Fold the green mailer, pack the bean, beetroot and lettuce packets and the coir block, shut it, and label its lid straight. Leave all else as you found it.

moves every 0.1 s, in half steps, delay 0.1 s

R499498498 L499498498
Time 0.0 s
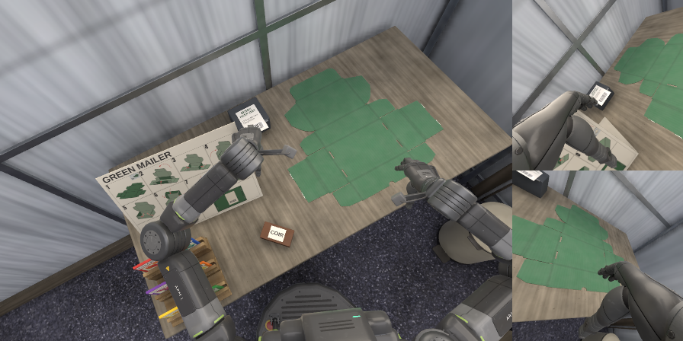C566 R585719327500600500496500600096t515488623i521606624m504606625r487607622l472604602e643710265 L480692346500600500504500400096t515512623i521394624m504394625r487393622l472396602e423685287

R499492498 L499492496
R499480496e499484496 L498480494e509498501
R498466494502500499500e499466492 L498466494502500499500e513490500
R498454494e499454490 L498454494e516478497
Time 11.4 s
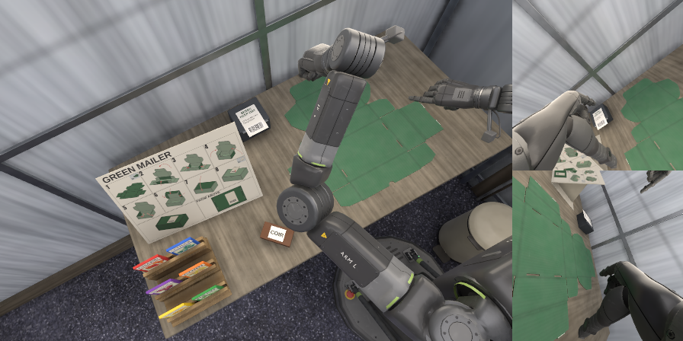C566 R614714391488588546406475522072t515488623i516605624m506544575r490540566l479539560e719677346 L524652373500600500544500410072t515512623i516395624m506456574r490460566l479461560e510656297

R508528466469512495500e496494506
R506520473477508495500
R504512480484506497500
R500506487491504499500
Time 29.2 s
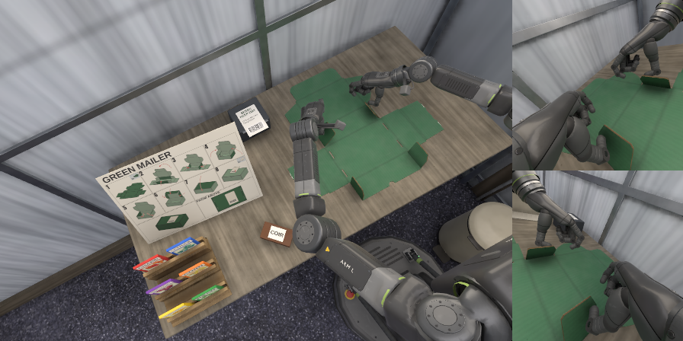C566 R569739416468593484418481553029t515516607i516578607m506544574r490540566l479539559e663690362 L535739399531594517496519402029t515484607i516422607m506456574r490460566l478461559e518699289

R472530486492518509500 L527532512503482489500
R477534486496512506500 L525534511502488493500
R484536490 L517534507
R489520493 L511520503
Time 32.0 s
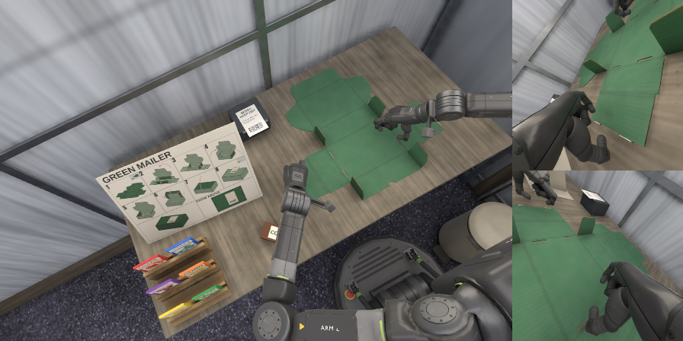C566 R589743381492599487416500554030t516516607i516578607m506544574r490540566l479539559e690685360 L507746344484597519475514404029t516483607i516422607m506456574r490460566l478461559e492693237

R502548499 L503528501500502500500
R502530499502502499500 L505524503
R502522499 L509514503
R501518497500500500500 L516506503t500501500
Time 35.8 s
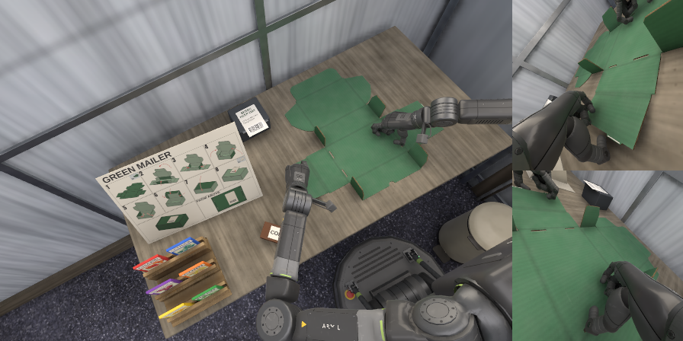C566 R589750381493599488416501554030t516516607i516578607m506544574r490540566l479539559e689688359 L509750346484597519474514404029t516484607i516422607m506456574r490460566l478461559e494696238

L536498514500520500500
L536476514500516500500
L534456514499510498500
L530440514499508496500
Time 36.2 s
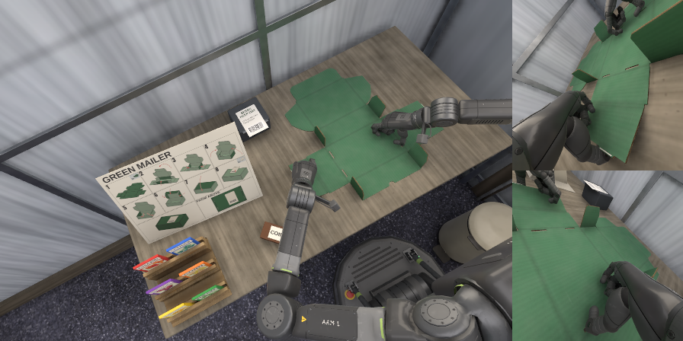C566 R589750381493599488416501554030t516516607i516578607m506544574r490540566l479539559e689688359 L516745349486597521463515408030t515484607i516422607m506456574r490460566l478461559e494695242

L531440511498512494500
L537444509497518490500
L540448506496524489500t501500500
Rt501499501 L544452507494528487500
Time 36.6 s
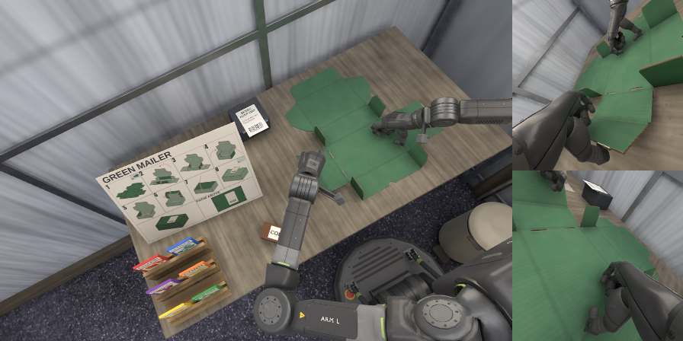C566 R589750381493599488416501554030t516516607i516578607m506544574r490540566l479539559e689688359 L522735350493598520455515412030t515484607i516422607m506456574r490460566l478461559e493693245

L547456508494530487500e498486532
L551462509494530487500e501488537
L553466508492530488500t502500500
L556468511492528488500
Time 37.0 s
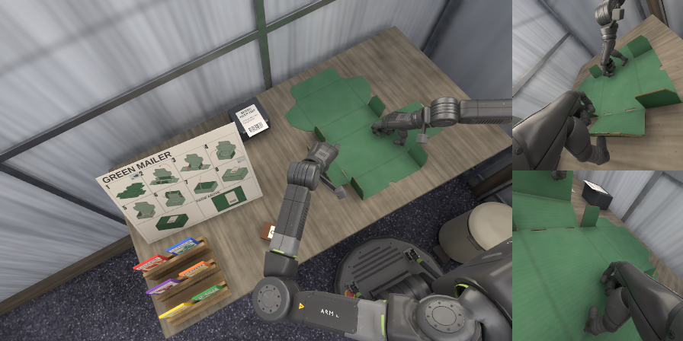C566 R589750381493599488416501554030t516516607i516578607m506544574r490540566l479539559e689688359 L533727351505598517439516423030t515484607i516422607m506456574r490460566l478461559e492690251

L557474515492526488500
L557480520493518492500t501499500
L558486524496512495500
L559492525
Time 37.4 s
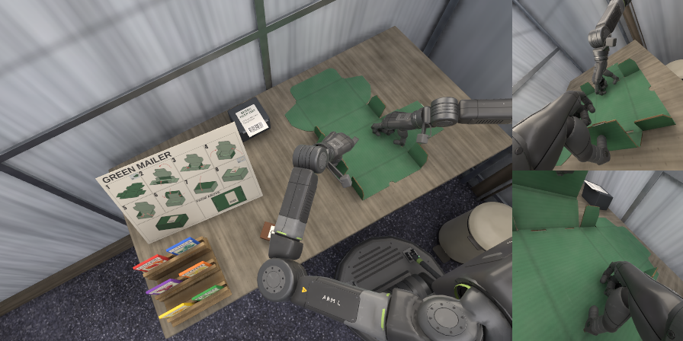C566 R589750381493599488416501554030t516516607i516578607m506544574r490540566l479539559e689688359 L547721355515598510427517434030t516484607i516422607m506456575r490460566l478461559e496690264

L559498527499502498500
L557504528
Rt500499500 L550510526t501499499m500501499
Rt500499500 L543516524500500500500
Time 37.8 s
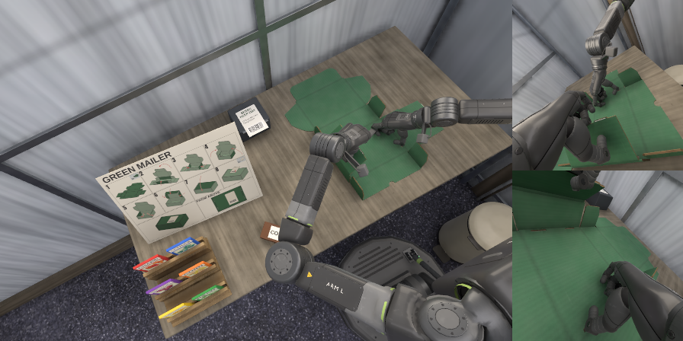C566 R589750381493599488416501554030t516516607i516578607m506544574r490540566l479539559e689688359 L559722361516598509426517435029t516483607i516422607m506456575r490460566l478461559e501692273

Rt499500500 L536522520500502500500
L523516512
Lt500501500
hold
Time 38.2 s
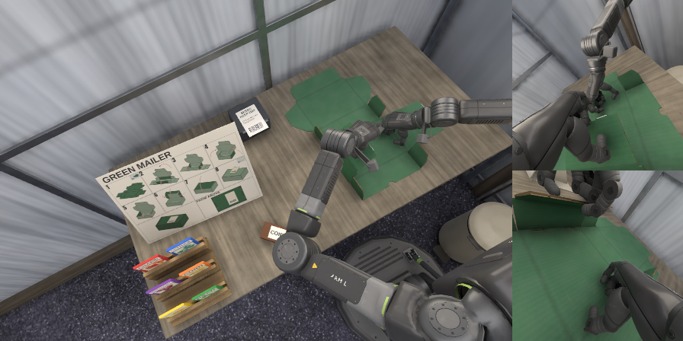C566 R589751381493599487416501554029t516516607i516578607m506544574r490540566l479539559e689688359 L564724363515598509426517435029t517483606i516422607m506457574r490460566l478461559e504694277

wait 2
Rt500499501 L498502501t500501500
Lt499501500
hold
Lt499501500
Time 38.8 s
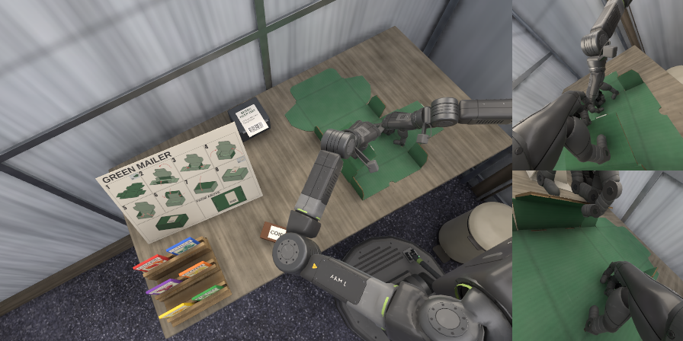C566 R589750381493599488416501554029t516516607i516578607m506544574r490540566l479539559e689688359 L564724363515598509426517435029t517484607i516422607m506457574r490460566l478461559e504694277

L498502501
hold
Lt500501500
L498478501
Rt500498500 L498438501e487468511
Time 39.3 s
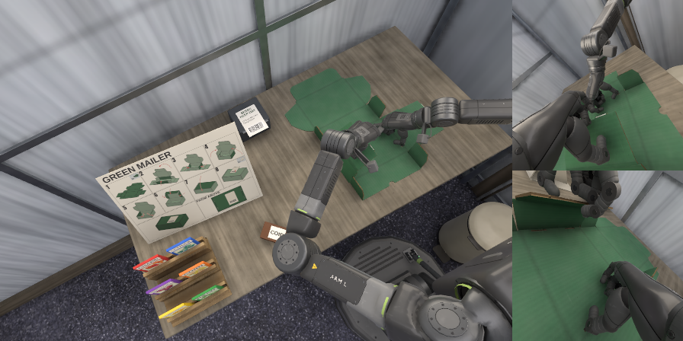C566 R589750381493599488416501554029t516516607i516578607m506544574r490540566l479539559e689688359 L564725363515598509426517435030t516484607i516422607m506457574r490460566l478461559e504694276

L499408503
L499404503
R501494497 L504424505499494498500
R501450497 L509452510497484499500t500499500
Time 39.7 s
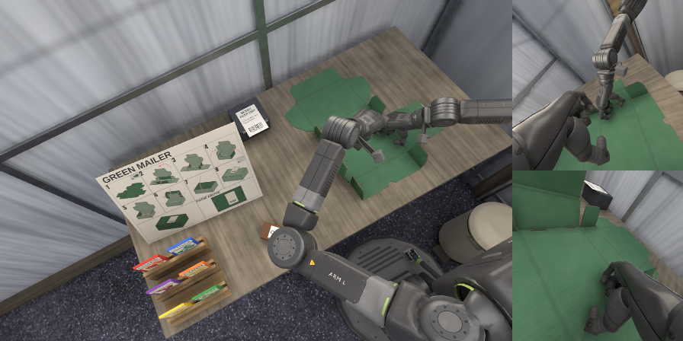C566 R589750381493599487416501554029t516516607i516578607m506544574r490540566l479539559e689688359 L564707363515598509426518435030t516485607i516422607m506457574r490460566l478461559e502686279

R499410498t500499500e514458510 L515486514493476498500
R503394495503498501500t500501500e514450512 L519508515493470498500
R511412488503490503500e521458506 L522520516493466498500
R517442480504480507500 L521524519493464498500
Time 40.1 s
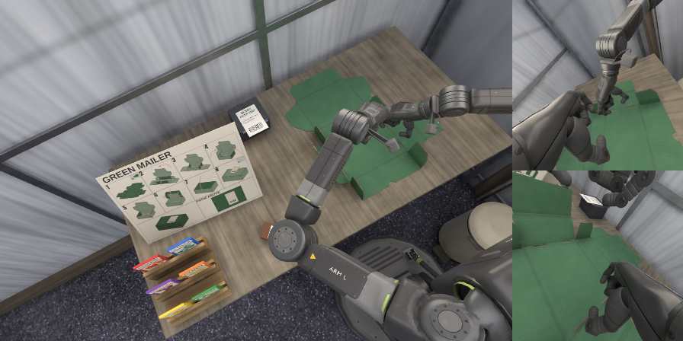C566 R589734381493599488415500553030t516515607i516578607m506544574r490540566l479539559e691682361 L567705367516599507440515422029t516484607i516422607m506457574r490460566l478461559e503683282

R523468474505472509500 L521522521492464496500
R528486468505468509500 L521524521492466496500
R531494465506464511500 L521524519493466498500
R530496463506464513500 L521524519493464498500
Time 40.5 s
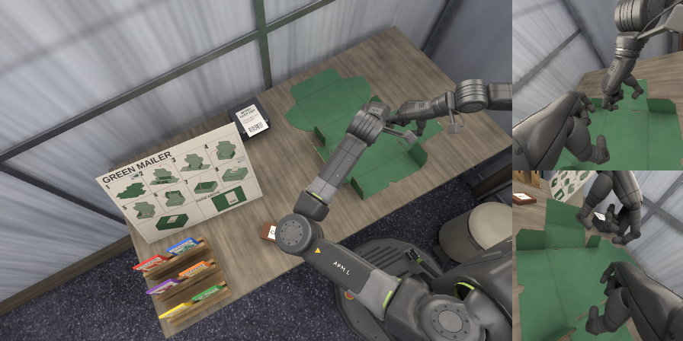C566 R594728376489599490407493535030t516516607i516578607m506544574r490540566l479539559e698678359 L571711371516599505461511409029t516484607i516422607m506457574r490460566l478461559e506686286

R530498463506464513500 L521524519493464498500
R530498463506462511500 L521524519493466498500
R531496465507462510500 L519522519492466496500
R530496463507464510500 L519524519492466496500
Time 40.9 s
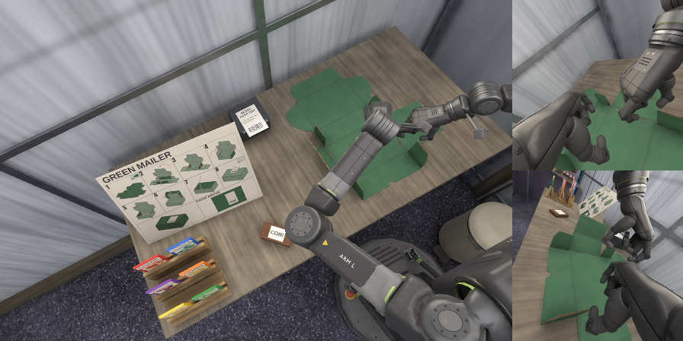C566 R601728368483598491402484508030t516516607i516578607m506544574r490540566l479539559e707677355 L576716376517598504486507401029t516484607i516422607m506457574r490460566l478461559e512689291

R530498463506464511500 L515518514493472498500
R529498466506462511500 L508508504
R529498466507462510500
R528496464507464510500
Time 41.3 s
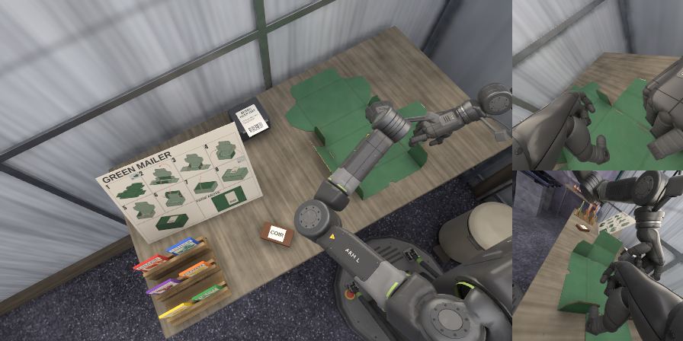C566 R607727361477597490405476481030t516516607i516578607m506544574r490540566l479539559e713677351 L578719378518598503501503400029t516484607i516422607m506457574r490460566l478461559e518691295

R522498470505472509500
R512498484
R503498497501496502500
hold
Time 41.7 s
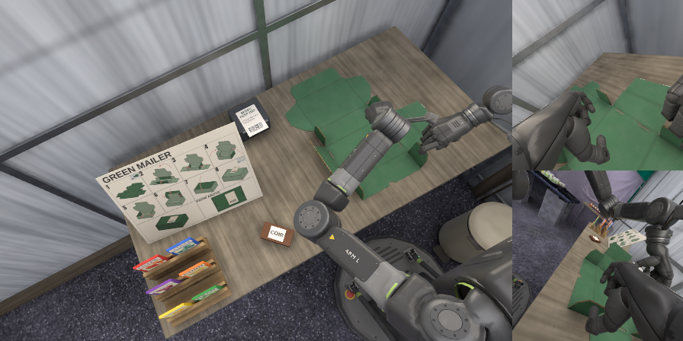C566 R611727357474596490410472466030t516516607i516578607m506544574r490540566l479539559e716678348 L578719378518598503501503400029t516484607i516422607m506457574r490460566l478461559e518691295

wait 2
R499498496
L501496496
R498500494
L501496496
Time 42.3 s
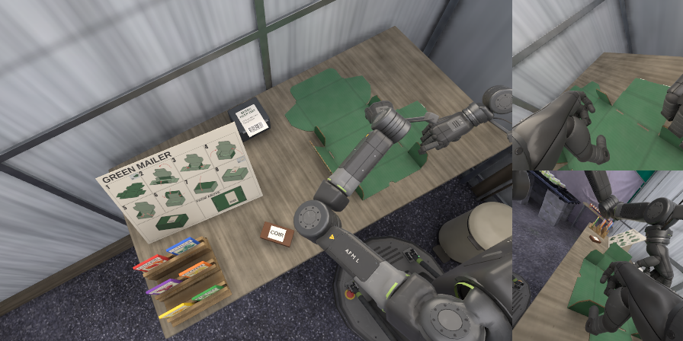C566 R611727357474596489410472466030t516516607i516578607m506544574r490540566l479539559e716678348 L578719378518598503501503400029t516484607i516422607m506457574r490460566l478461559e518691295

hold
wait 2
Lt501501502i500498504m500500502
Lt502507511i500490513m499497518r500503508l500500502
Lt503516516i502480517m498478541r499495533l502503519
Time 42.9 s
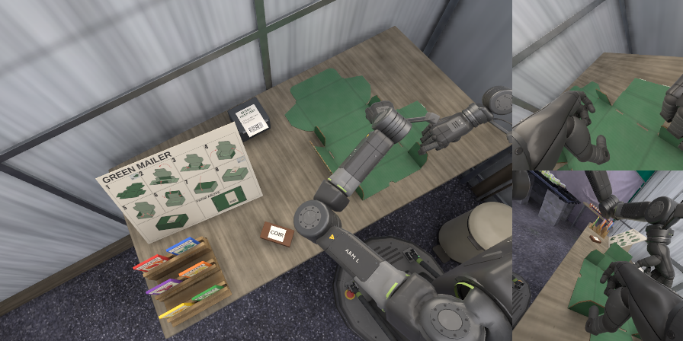C566 R611728357474596489410472466030t516516607i516578607m506544574r490540566l479539559e716678348 L578719378518598503501503400030t516484607i516422608m506457575r490460566l478461559e518691295

Lt497524513i503479512m498456545r497461554l498483544
Lt499520506i505485504m499446532r499441546l494448544
Lt498513500m500461511r499439521l490437524
Li502497499m500477501r498471503l495456502
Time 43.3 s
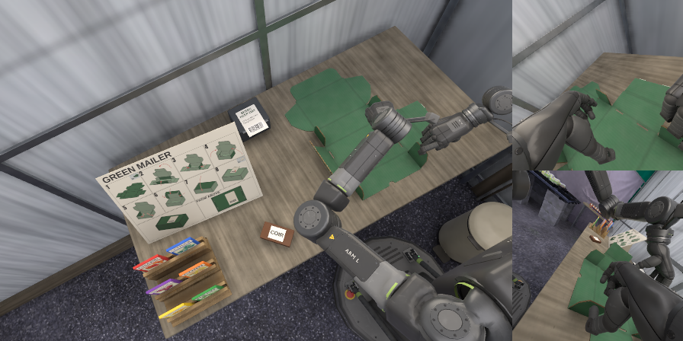C566 R611728357474596489410472466030t516516607i516578607m506544574r490540566l479539559e716678348 L578719378518598503501503400085t515507624i519397625m504418624r490429620l477445604e518691295

Lm500489499r499486498l499479493
Lr499494499l501491495
Lm500498500
R499500498t500501499i500498500 L499502496
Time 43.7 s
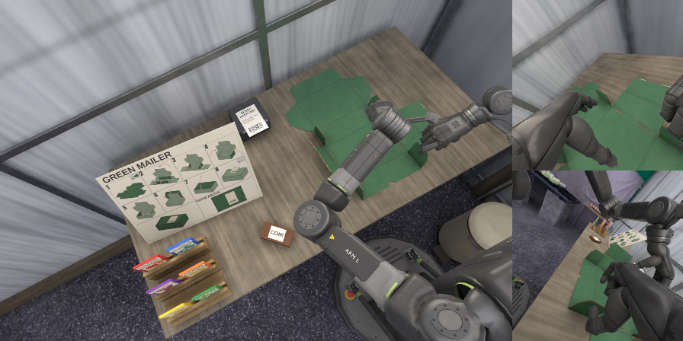C566 R611728357474596489410472466030t516516607i516578607m506544574r490540566l479539559e716678348 L578719378518598503501503400096t515512623i521397625m504394625r488396622l472398604e518691295

R499516498t501507499i500495500 L499530496e498510494
R499532496t501505499 L499566498e503526489
R499528496t501505500i501495500 L499586498500498500500e507536483
R499512498i500495500 L499582498
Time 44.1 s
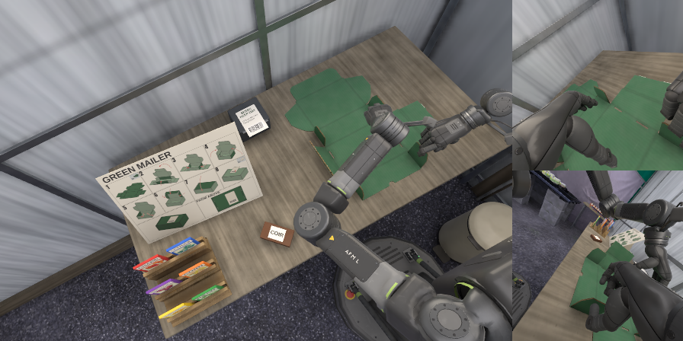C566 R611731357474596489410472466023t516521606i516574607m506544574r490540566l479539559e716680348 L578726378518598503501503400096t515512623i521397625m504394625r487393622l473398603e518693293

R501514497i500496500 L501570496
R501526497t500501500 L501556496
R499534498t500503500i500499500 L499540498
R499532496t500501499i501498499m500500499r500501500e492508502 L499532498
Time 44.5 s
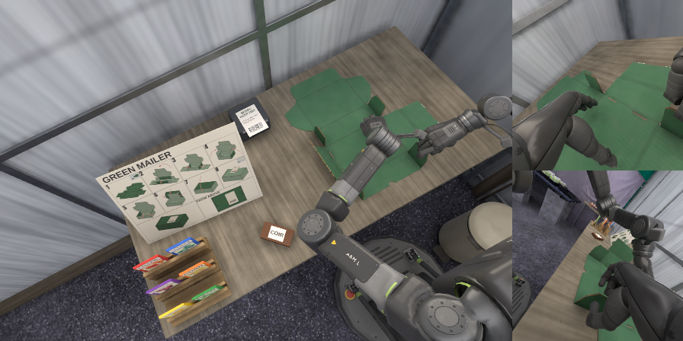C566 R611736357474596489410472466018t517523607i517569607m506544574r490540566l479539559e715681348 L579741378518598503502503400096t515512623i521397625m504394625r487393622l473398603e520700290

R499522496t500504498i501494498m500500498r500501498l500500498 L499530498
Rt500506498i501493498m500500498r500500497l500500497 L497528499
R501516496499498496500t500500501i499502501m500501503r500500501l500500501 L497520499
Rm500500505l500500502
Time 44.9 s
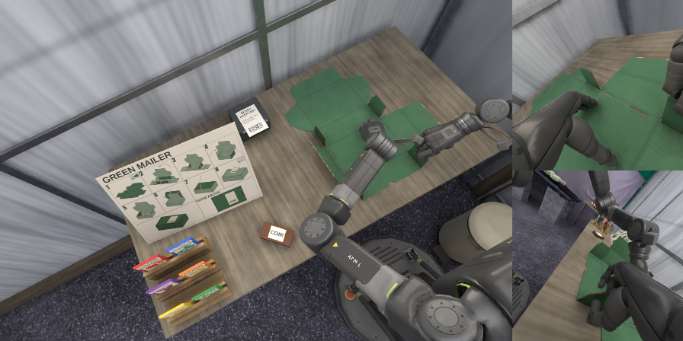C566 R611738357473596490410471466012t517527605i518564606m507544567r490540564l479539558e715682348 L579746378518598505502504400096t516512623i521397625m504395625r487393622l473398603e521703289

Rm499500507r500500502l500500502 Lt499499500m500498501
Rm499500508
Rm499500509
Rm500500510 L497518497m500497501
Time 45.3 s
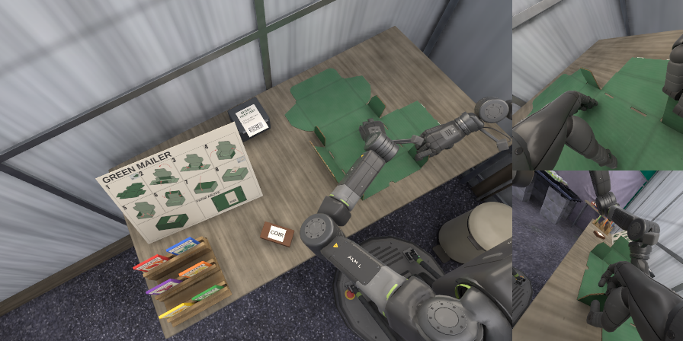C566 R611739357474596490410472465016t517525607i517569608m506544567r490540566l479539559e714682348 L579746378517598505502505400096t515513623i521397625m504395625r487393622l473398603e521703289

R499514496497500499500m500500510
Rt501505500i501495500m500500508 Lt499498501m500497501
R499516498m500500506
Ri501495500 Lm500497501
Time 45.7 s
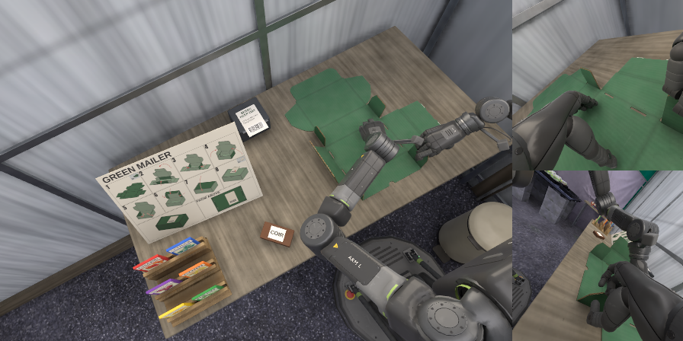C566 R611738357473596491410472465015t517526607i517568608m506544569r490540566l479539559e714682348 L579746378517598505502505400096t515513623i521397625m504395625r487393622l472398603e521703289

Ri500495500
Ri500495500 Lm500496501
Rt499502500i500495500
Rt500503500i501495500
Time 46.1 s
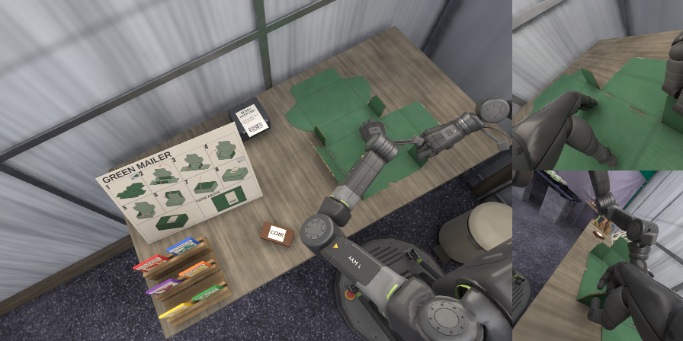C566 R611738357474596490410472465007t518530607i518561608m506543569r490540566l479539559e714682348 L579746378517598506502506400096t515512623i521397625m504395626r487393622l472397603e521703289

Rt500504500i501495500 Lt499499500
Rt500504500i500495500 Lm500496500
Rt500504500i500495500
Rt500499499i500499499 Lm501495499
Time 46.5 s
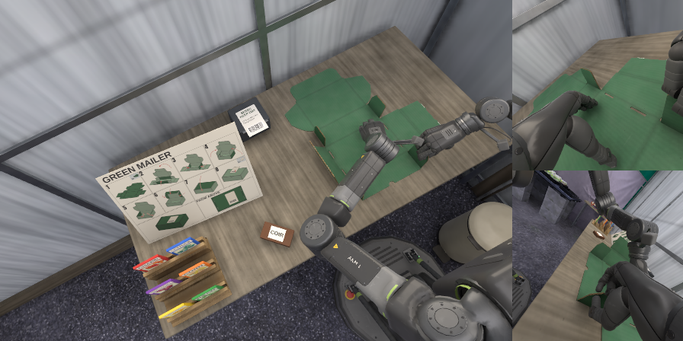C566 R611738357474596490410472465000t518534607i519555608m506543569r490540566l479539559e714682348 L579746378517598506502506400096t515512623i521397625m504394626r487393622l472397603e521703289

Rt501503497i501497497m500500504r500500499l500500499 Lt500499500
Rt501508495i502493495m500500501r500500497l500500497
Rt501513493i502490493m500501499l501500497 Lt500498500
Ri501492495m500501498r500500497l501501497 Lt500497500m499499500
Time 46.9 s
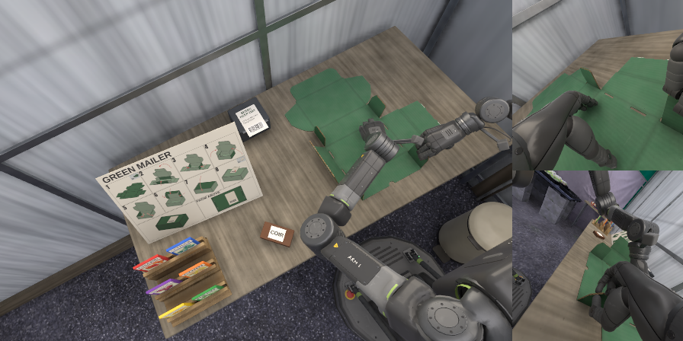C566 R611738357474596490410472465000t518535606i520551605m506544568r490540565l478539558e714682348 L579746378517598505502505400096t515513622i521397625m505391625r487393622l472397603e522703289

Rt502514493i501491496m500500498r500500497l501501498 Lt500496500
Rm500500498l501500498 Lt500495501m499500501
Rm500500498r500500497l500500498 Lt500494502m499501501
Rt502513494i502490494m500500498l500500498 Lm499502501
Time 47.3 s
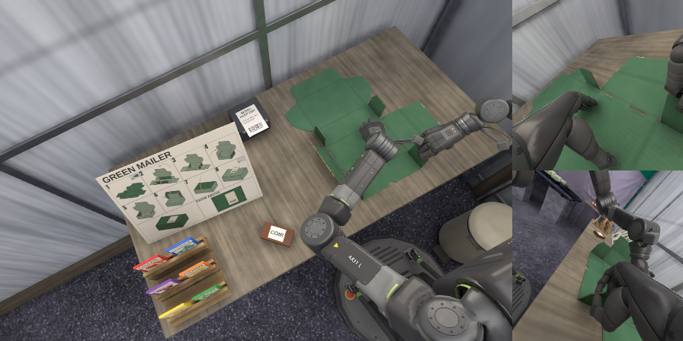C566 R611739357474596490410472465000t517536605i520550606m506545565r490540561l479540555e714682348 L579746378517598504502504400096t515513622i521397625m504390624r487393622l472397603e522703289

Rr500501497l500500498 Lm499502501
Lm499503501
Ri502489493l500501498 Lt501495501
Rr499501498 Lm499504502
hold
R495506504 Lm499505502
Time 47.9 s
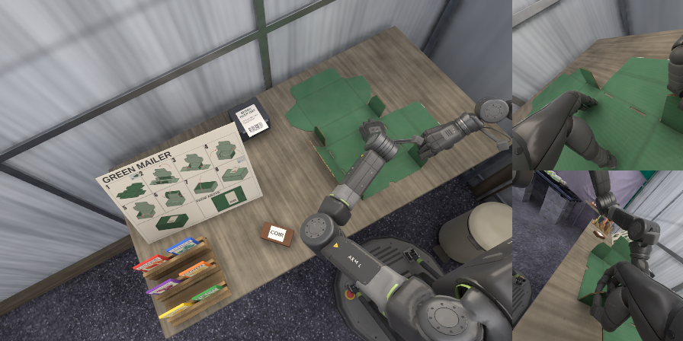C566 R611739357474596490410472466000t517536605i520551606m506545563r490541557l479541551e714682348 L579746378517598505502504400096t515512622i521397625m504391625r487393622l472397603e522703289

R490496514t502512495r500502499l500501499 Lm499506502
R483486526
R476480537 Lm499507501
R473482540 Lm500508501
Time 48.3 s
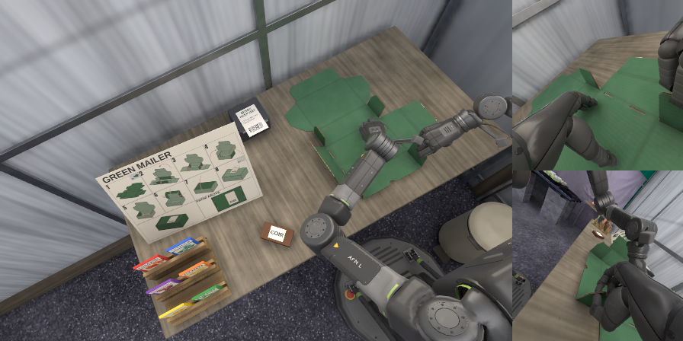C566 R609737359475596489410472465000t518537605i520551607m506545563r490543556l478542551e713682349 L579746378517598504502504400096t515511623i521397625m503390625r487393622l472396603e521703289

R474488542 Lm500509501
R474496542i502488491 Lt500497501m501509502
R474502542 Lm501509502
R474506542 Lm501509502
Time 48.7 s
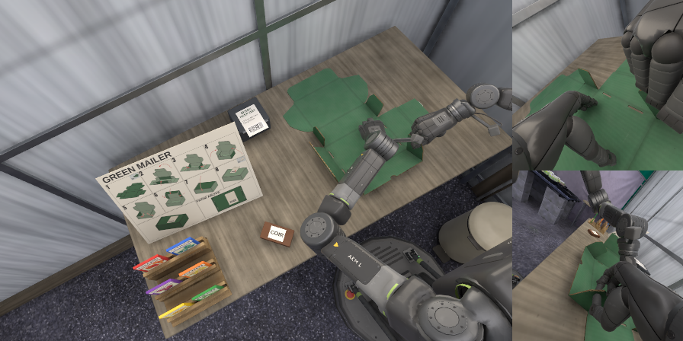C566 R604734367474596489410472465000t518536605i520551607m506545563r490543556l478542550e706684353 L579746378517598504502504400096t515510623i521396625m503392625r487393622l472396603e522702289

R475508541
R477512539 Lm501509501
R476518537 Lt501498500
R477524535e466512511
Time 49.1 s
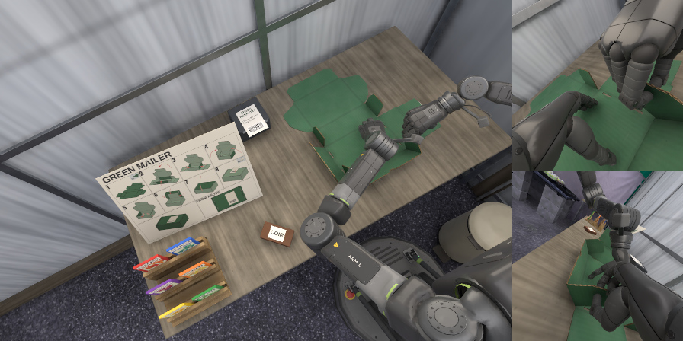C566 R601735374474596489410472465000t518536605i520551606m506545563r490543556l478542550e701685355 L579746378517598505502504400096t515510623i521396625m504394625r487393622l472396603e522702289

R479530532e468510510 Lm501508502
R483532524
hold
hold
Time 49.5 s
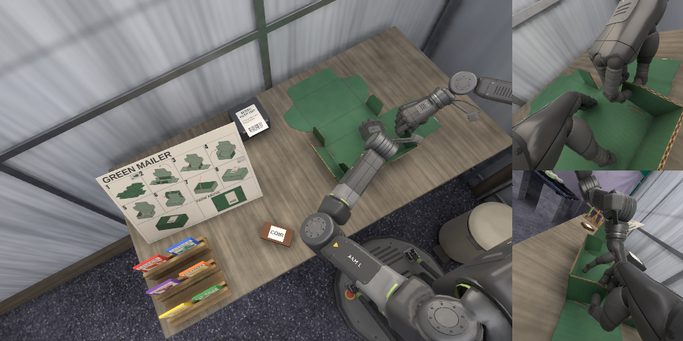C566 R597738380475596489410472466000t520536605i520551606m506546562r490543556l478542550e695687358 L579746378517598505502504400096t515510623i521396625m505395625r487393622l472396603e522702289

Rt498512495 Lm500505502
hold
Lm499504501
Lm499503501
hold
Lm499502501
hold
Lm499501501
hold
Lm499500501
hold
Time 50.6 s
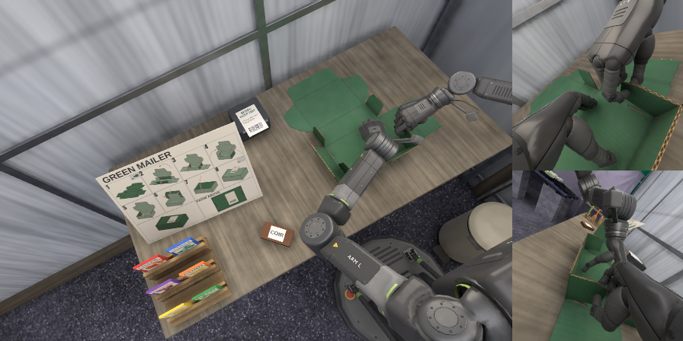C566 R597738380475596489410472466000t517536606i520550606m506546562r490543556l478542550e694687358 L579746378517598505501505400096t515509623i521396625m504396626r487393622l472396603e521703289

Lm499499501
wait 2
R501508496500498500500t501512495i502488490 Lm499498500
R502500493500494500500
R498504501501494502500
R491514511 Lm499497500
R490516514
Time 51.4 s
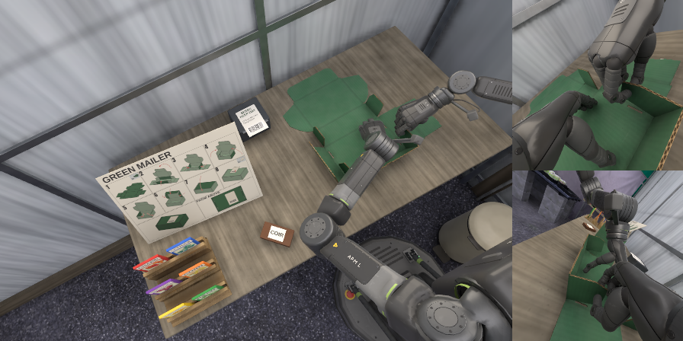C566 R597738380475596488411472463000t517536606i520551606m506545563r490543556l478542550e694687358 L579746378517598505501505400096t515509623i521396625m504395625r487393622l472396603e521703289

R495514510
Lt502499500m499497500
R499508503
Lm499496500
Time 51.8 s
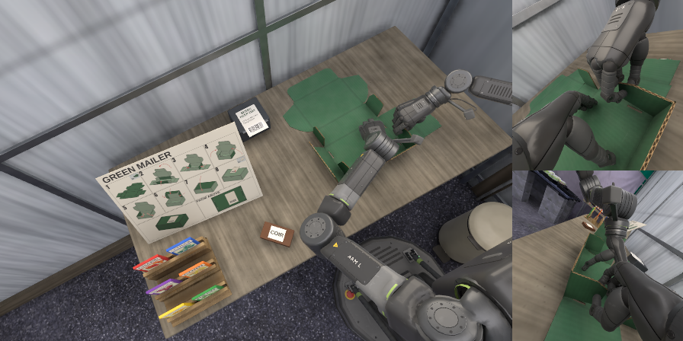C566 R596739381475596488411472463000t518536606i520551606m506546563r490543556l478542550e692688358 L579746378517598504501504400096t515509623i521396625m504395625r487393622l472396603e522702289

hold
Lt503500501
hold
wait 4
Lt503499500
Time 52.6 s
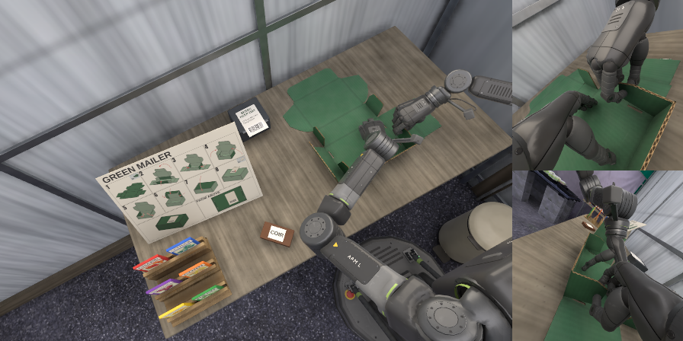C566 R596740382475596488411472463000t518536606i520550606m506546563r490543556l478542550e692688358 L579746378517598504501504400096t515509623i521396625m504393625r487393622l472396603e521702289

Lm499497501
Lt503500500
Lt503499500
hold
Lm499498500
hold
Lm499499500
hold
Lm499500500
hold
Lm500501500
hold
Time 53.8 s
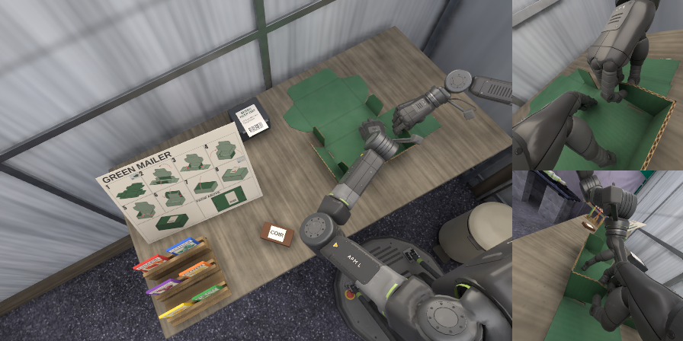C566 R596740382475596488411472463000t518536606i520550606m506546563r490543556l478542550e692688358 L579746378517598504501504400096t516509623i521396625m504392625r487393622l472396603e521702289

Lm500502501
Lt502498501
Lm499503501
hold
hold
Lm500503501
hold
Lm500504502
hold
hold
Lm500504501
Rt500511496i502487490 Lm500505501
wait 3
Lm500505501
Lt501498500
Lm500506501
hold
L498512494t500488503i500504501m500507501r500504500l500503502
